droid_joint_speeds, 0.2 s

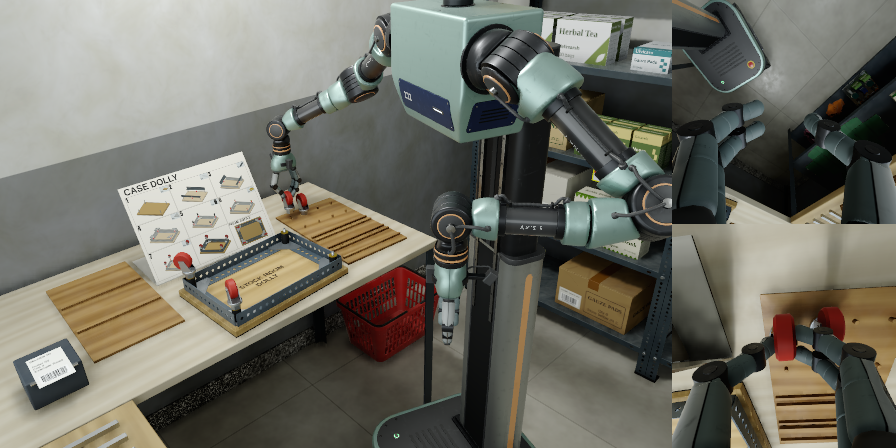R joints -9 57 53 68 -63 129, 287 -686 103, 0 0 -100, -96 -28 0, 14, tips 0 -15 144, 12 16 146, -12 16 146. L joints -37 46 138 35 -90 -89, 236 312 216, 0 0 -100, 53 85 0, 39, tips 0 29 145, 12 -27 146, -12 -27 146. Torso joints 917. Base. Camera 693 1065 895, -28 -84 -46, -94 34 -6

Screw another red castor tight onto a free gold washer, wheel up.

[-0.52, 0.42, 0.68, 0.35, 0.02, -0.27, 1.00, 0.000, 0.000, 0.000, 0.000, 0.000, 0.000, 0.000, 0.000, 0.000, 0.01, -0.01, 0.00, 0.00, -0.01, -0.01, 0.69, 0.000, 0.000, 0.000, 0.000, 0.000, 0.000, 0.000, 0.000, 0.000, -0.001, 0.000, 0.000, 0.00]
